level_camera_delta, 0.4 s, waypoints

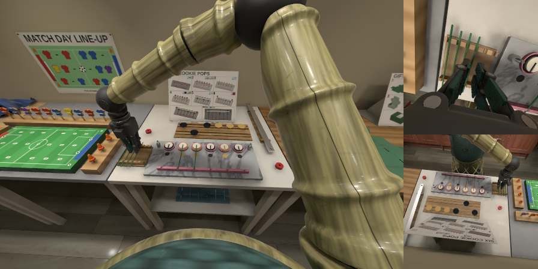R -302 439 422, 0 100 1, 100 0 -5, 15. Camera 503, 0 66 76, 100 0 0

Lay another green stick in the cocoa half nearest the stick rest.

R500529496500500500494
